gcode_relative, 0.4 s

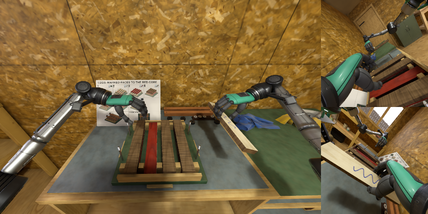R 535 -294 574, 0 35 -94, -4 94 35, 42, tips 16 18 124, 22 74 125, 4 75 125, -12 74 122, -28 70 109. L 498 99 592, -3 -50 -87, 0 87 -50, 55, tips 15 -12 124, 20 -82 126, 4 -82 126, -13 -82 122, -28 -84 110. Base. Head 0 26. Camera 135 0 870, 85 0 -52, 0 -100 0

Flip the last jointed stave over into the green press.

T1 G91 G1 X-12.3 Y69.3 Z35.4 A16.8 B0.6 C0.1 S27.0
T2 G91 G1 X-15.7 Y-9.2 Z33.2 A-15.5 B0.1 C0.1 S54.5
